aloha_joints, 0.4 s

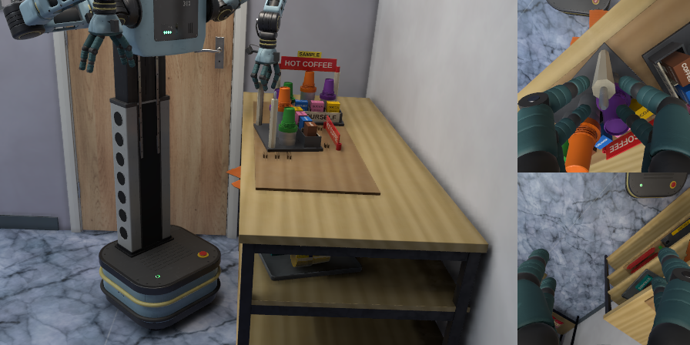R joints -49 80 75 124 99 -115 -63, 319 -412 308, 0 0 -100, 0 100 0, 112, tips 19 -66 131, 19 66 131, -19 66 131, -19 -66 131. L joints -40 136 31 130 -73 55 158, 365 199 174, 0 0 -100, -9 100 0, 29, tips 19 23 131, 19 -22 131, -19 -23 131, -19 23 131. Torso joints 778. Base. Camera 1597 -1224 619, -61 70 -39, 74 67 6
[-0.693, 2.382, 0.537, 2.274, -1.267, 0.956, 2.758, 0.26, 0.019, 0.023, 0.131, 0.019, -0.022, 0.131, -0.019, -0.023, 0.131, -0.019, 0.023, 0.131, -0.856, 1.398, 1.310, 2.164, 1.733, -2.002, -1.095, 1.00, 0.019, -0.066, 0.131, 0.019, 0.066, 0.131, -0.019, 0.066, 0.131, -0.019, -0.066, 0.131, 0.778, 0.000, 0.000, 0.000]

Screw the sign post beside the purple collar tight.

[-0.689, 2.384, 0.530, 2.274, -1.266, 0.952, 2.799, 0.22, 0.019, 0.019, 0.131, 0.019, -0.018, 0.131, -0.019, -0.019, 0.131, -0.019, 0.019, 0.131, -0.856, 1.398, 1.309, 2.165, 1.733, -2.002, -1.095, 1.00, 0.019, -0.066, 0.131, 0.019, 0.066, 0.131, -0.019, 0.066, 0.131, -0.019, -0.066, 0.131, 0.779, 0.000, 0.000, 0.000]
